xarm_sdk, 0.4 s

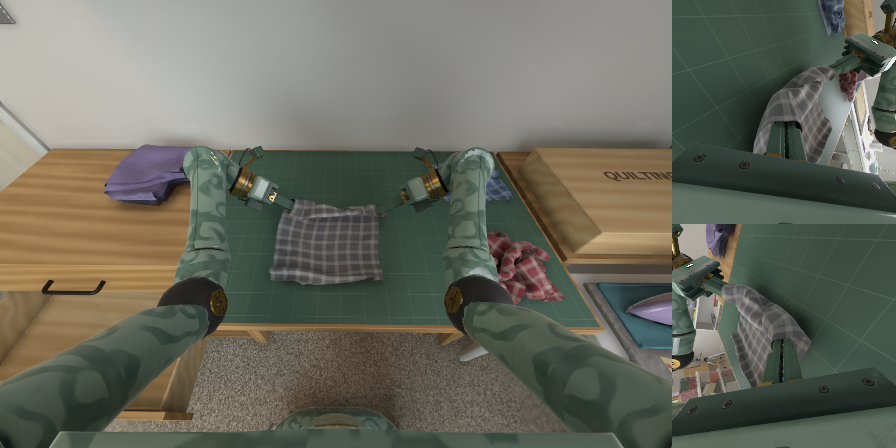R 577 -112 856, 1 78 -62, 61 -50 -62, 2. L 577 102 859, 1 -78 -62, -61 -50 62, 2. Base. Head 0 52. Camera 159 0 1323, 62 0 -78, 0 -100 0
right.set_servo_cartesian([577.1, -112.5, 856.3, -134.9, -28.5, 25.0])
right.set_gripper_position(14)
left.set_servo_cartesian([577.3, 101.8, 859.0, 135.1, -29.0, -25.2])
left.set_gripper_position(16)
base.move(0.0, 0.0, 0.0)
head.move(0.1, 51.6)

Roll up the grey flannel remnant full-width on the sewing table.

right.set_servo_cartesian([581.5, -111.0, 837.1, -143.4, -22.3, 26.5])
right.set_gripper_position(11)
left.set_servo_cartesian([581.2, 99.4, 839.5, 143.5, -22.5, -26.6])
left.set_gripper_position(33)
base.move(-0.1, 0.0, 0.0)
head.move(0.1, 51.7)
